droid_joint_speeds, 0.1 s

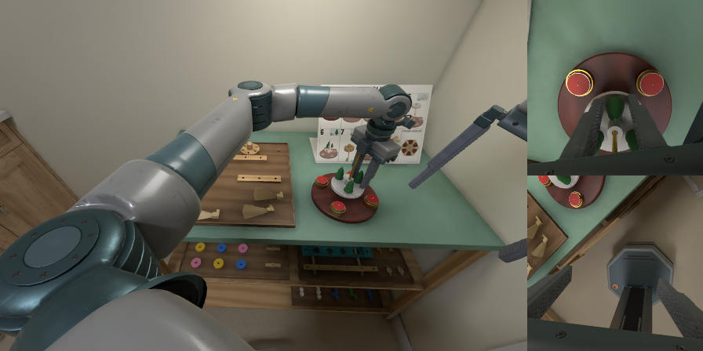R joints 99 28 -65 115 -65 98 -76, 454 -46 310, -10 25 -96, -20 -95 -22, 128. L joints 88 25 -88 80 -92 91 -154, 700 137 81, 0 0 -100, -47 -88 0, 39. Torso joints 656. Base. Head 40 43. Camera 120 53 566, 56 47 -68, 64 -77 0

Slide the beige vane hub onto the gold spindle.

[0.00, 0.00, 0.00, 0.00, 0.00, 0.00, 0.00, 0.00, 0.02, 0.01, 0.01, 0.02, 0.02, 0.02, 0.01, 0.69, 0.000, 0.000, 0.000, 0.00, 0.00, 0.00]
